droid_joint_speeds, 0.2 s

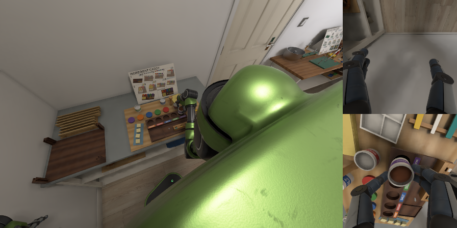R joints 45 6 102 25 -77 141, 444 -523 97, 0 0 -100, -100 9 0, 44, tips 0 -30 145, 12 31 147, -12 31 147. L joints 35 10 96 -39 -111 -75, 406 529 84, 11 8 -99, -86 50 -6, 126, tips 0 75 145, 12 -74 147, -12 -74 147. Torso joints 676. Base. Head -45 55. Camera 83 -51 871, 40 -40 -82, -70 -71 0

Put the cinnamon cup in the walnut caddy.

[0.01, -0.02, 0.01, 0.00, 0.03, 0.02, 0.77, 0.000, 0.000, 0.000, 0.000, 0.000, 0.000, 0.000, 0.000, 0.000, 0.00, 0.00, 0.00, 0.00, 0.00, 0.00, 0.00, 0.000, 0.000, 0.000, 0.000, 0.000, 0.000, 0.000, 0.000, 0.000, 0.000, 0.000, 0.000, 0.00, 0.00, 0.00]
